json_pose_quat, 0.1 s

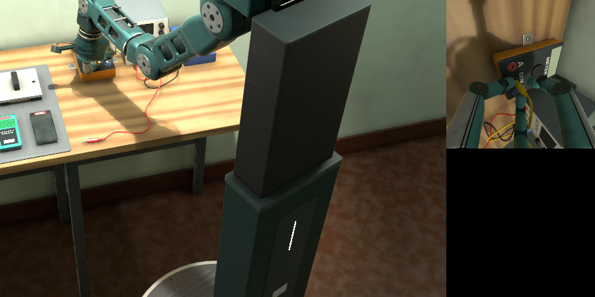R 636 -19 63, 41 -36 -84, 42 -73 53, 25, tips 0 -20 153, 19 11 152, -19 11 152. Base. Camera -767 811 1311, 51 -50 -70, -64 -76 8
{"arm": {"position": [0.636, -0.019, 0.063], "rotation": [0.244, 0.919, 0.271, 0.152], "gripper": 0.025, "thumb": [0.000, -0.020, 0.153], "index": [0.019, 0.011, 0.152], "middle": [-0.019, 0.011, 0.152]}, "base": [0.000, 0.000, 0.000]}

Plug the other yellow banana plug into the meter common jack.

{"arm": {"position": [0.635, -0.020, 0.065], "rotation": [0.154, 0.945, 0.241, 0.160], "gripper": 0.023, "index": [0.018, 0.011, 0.153], "middle": [-0.018, 0.011, 0.153]}}
